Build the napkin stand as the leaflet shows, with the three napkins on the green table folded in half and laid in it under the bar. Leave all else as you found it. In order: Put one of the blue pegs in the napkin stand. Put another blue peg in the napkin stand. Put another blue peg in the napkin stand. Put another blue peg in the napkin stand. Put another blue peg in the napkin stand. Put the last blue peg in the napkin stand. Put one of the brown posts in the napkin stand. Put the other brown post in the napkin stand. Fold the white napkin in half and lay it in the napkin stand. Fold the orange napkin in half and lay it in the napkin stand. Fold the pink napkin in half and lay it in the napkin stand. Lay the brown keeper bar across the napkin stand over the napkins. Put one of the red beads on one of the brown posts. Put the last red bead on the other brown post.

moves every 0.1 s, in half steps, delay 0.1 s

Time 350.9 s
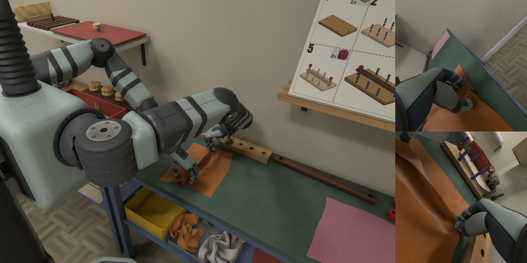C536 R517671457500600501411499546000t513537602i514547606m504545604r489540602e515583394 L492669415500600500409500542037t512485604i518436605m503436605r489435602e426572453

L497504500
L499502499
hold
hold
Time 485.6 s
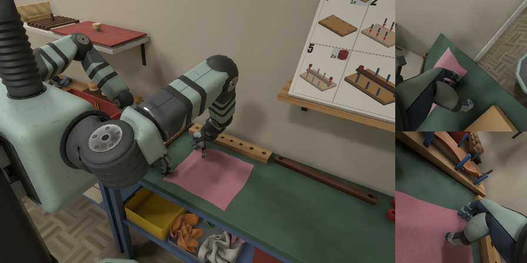C536 R504671455502600495456505589046t513509604i517566605m503569605r490570602e513564396 L467671431500600500415500552038t513475603i518436605m503413605r489425602e403573470

R492502506i501505500m500500501 L494504503t499516502i500494500m500513500r500505500
Ri501506500 Lm500520499
R494502500i500506500 Lm500521499
Ri500505501m500503501 Lm500518498
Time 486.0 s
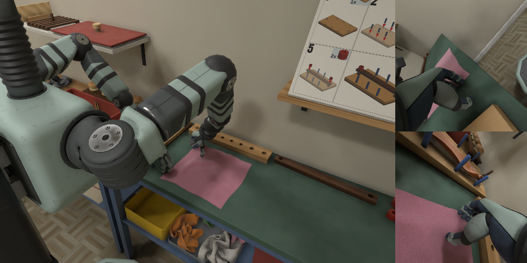C536 R504671456502600496456505589047t513509604i518570605m503567605r490570602e512564397 L467671431501600500415501552040t513484604i518431605m504431605r489429602e402573470

Lt500510500m500505500
Rm501504501 Lt500510500m500496501
Lt500511500m500494501
R497502500m500504500 L496502501t500509500m500495501
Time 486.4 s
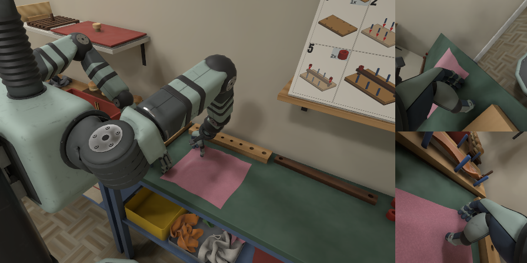C536 R504671456502600496456505589047t513509604i518570606m504568605r490570602e512564397 L467671431500600500415500552045t513489604i518430605m503433605r489430602e403573470

R499498499500498500500 L499496499t500508500
R501490499501496501500 L501488496m500497500
R506480497501496501500i500501499m500501500 L507478493t500498500m500498500
R510476496501494501500i500498499m500498500 L513474490t500495500
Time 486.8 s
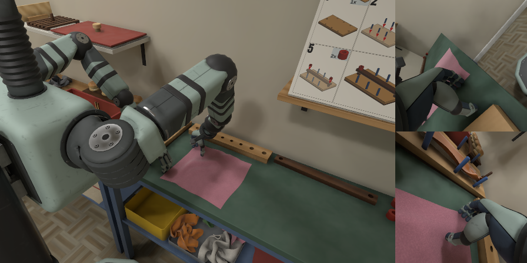C536 R504669456502600496454504588051t513509604i518573606m503572605r490570602e513563396 L467669431500600500415500552053t513496604i518430605m503430605r489430602e403571470

R517482494503488500500i500497500 L523478483m500501500
R524492493503484500500 L531486477m500501500
R525498494501484501500 L535492476500502500500
R525500494500484500500 L537498474
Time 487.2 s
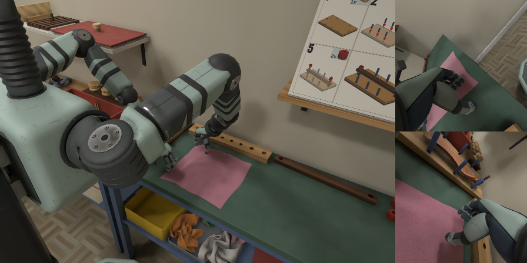C536 R509667455501600498444502583048t513509604i518570606m503570605r490570602e515563394 L474665427500600500415500553049t513492604i518430605m503430605r489430602e408570467

R524498493500482500500 L537500474
R523498491501482501500 L535498473500502500500
R524500493501484501500 L534498474
R524498493500484500500 L535500476
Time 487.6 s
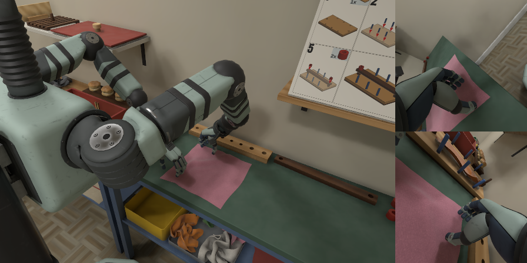C536 R515667454501600499434501575048t513509604i518570606m503570605r490570602e518567393 L482665421500600500416500554049t513491604i518430605m503431605r489430602e416571463

R523498494500484500500 L537500474e530516481
R523500494501484501500 L537498474501502499500
R524500493501482501500 L535498476
R523498491501484499500 L534500474500502500500
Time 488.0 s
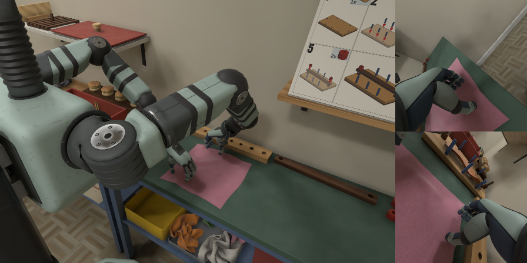C536 R521667452500600499425500566048t513509604i518570606m503570605r490570602e520572391 L491665416500600500416500554049t513491604i518430605m503431605r489430602e423573458

R521500493501484499500 L531500474
R517502494501486501500 L527502479
R514506494500490500500 L521508484
R511508494500492500500 L514512489
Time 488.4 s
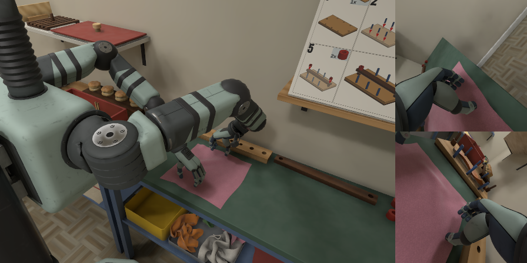C536 R525668451500600500418500557048t513509604i518570606m503570605r490570602e521577390 L498667411500600500416500555049t513491604i518430605m503431605r489430602e429575453

R507508496 L507512493
R504506496500498500500 L504508496
hold
L497500500
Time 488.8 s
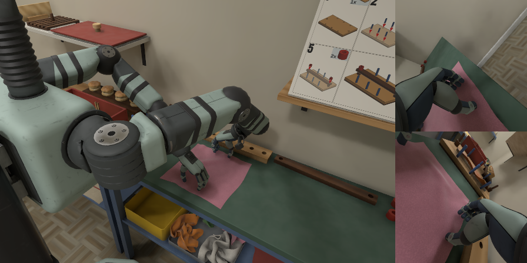C536 R527670451499600500417500555048t513509604i518570606m503570605r490570602e522581390 L499669410500600500416500555049t513491604i518430605m503431605r489430602e430577451

hold
hold
R496502499 L497502500
R496504499 L497504500
R496504499 L497506500
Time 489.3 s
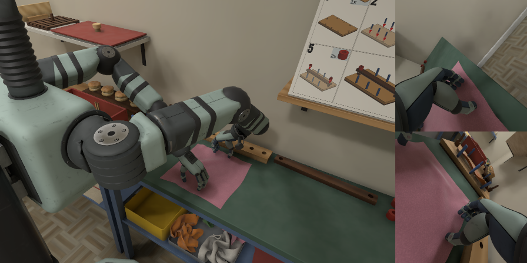C536 R527670451499600500417500555048t513509604i518570606m503570605r490570602e522581390 L499669410500600500416500555049t513491604i518430605m503431605r489430602e430577451

R494502500 L497504500
R494502500 L497502500
hold
hold
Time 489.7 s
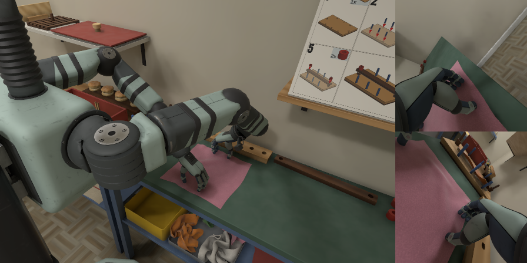C536 R526671451499600500417500555048t513509604i518570606m503570605r490570602e521582390 L499670410500600500416500555049t513491604i518430605m503431605r489430602e430578451

hold
R499498499 L497500500
R499500499 L497502500
R496504499 L497506500
R496506499 L497506500
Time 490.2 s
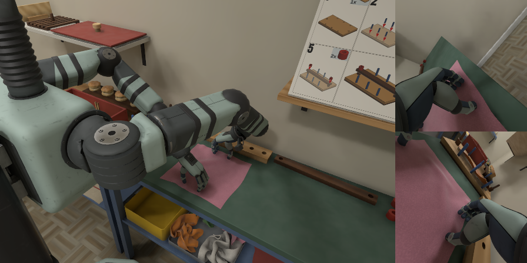C536 R527671451499600500417499555048t513508604i518570606m503570605r490570602e521583390 L499671410500600500416500555048t513492604i518430605m503431605r489430602e430579451

R497506497t500501500 L497508500
R497508497499500499500
Lm500499501
Lt500498501
